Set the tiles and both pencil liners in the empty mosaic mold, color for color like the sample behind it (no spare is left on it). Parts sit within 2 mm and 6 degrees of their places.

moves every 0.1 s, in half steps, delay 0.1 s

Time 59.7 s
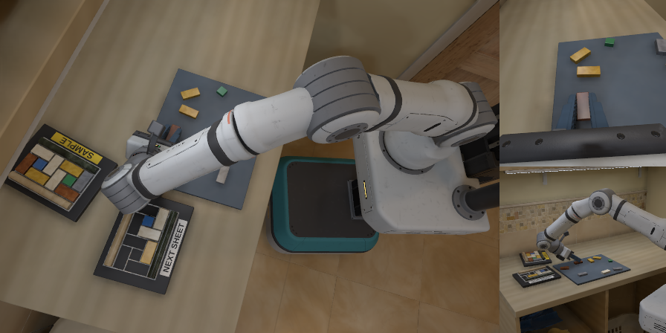C569 R484678328523560577596499472017e545590303

R500498500
R499488498500496500500
R498474494500492500500
R497462482500482500500
R493458469500470500500
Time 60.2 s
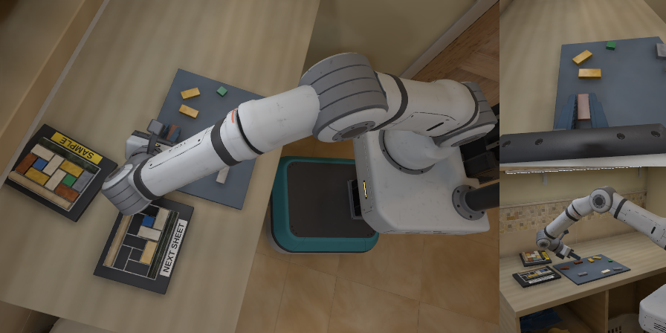C569 R484674327520560578597499476017e546588303

R489462455500458500500
R487468450501448502500
R486476446501446502500
R487482443500446500500
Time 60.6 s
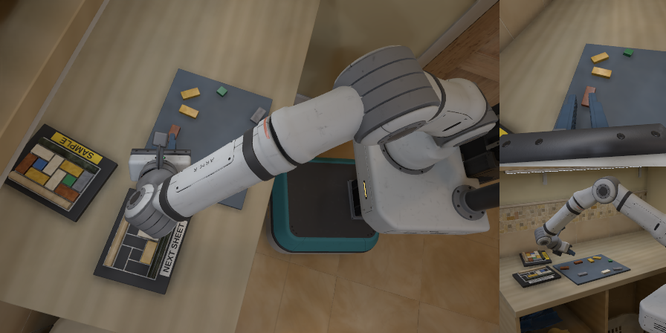C569 R481667317492559580600500510017e554577298

R485488444500446500500
R486490446500444500500
R485492444500444500500
R485496444500446500500
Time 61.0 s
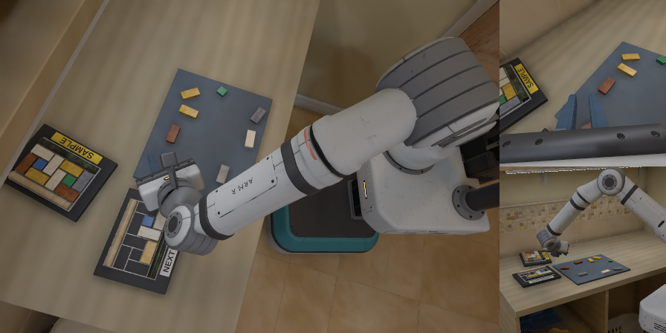C569 R478664305461559570587499549017e563568294

R485500444500446500500
R485502444501446502500
R487506443499444502500
R487510443498446501500
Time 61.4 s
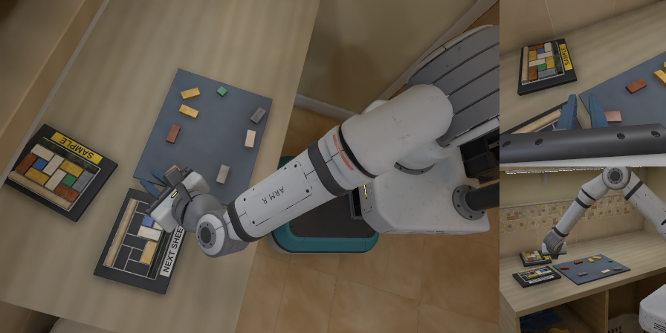C569 R475664292435559549560500580017e569562294

R488516453500454500500
R490518461500462500500
R494522473500474500500
R497520484500484500500
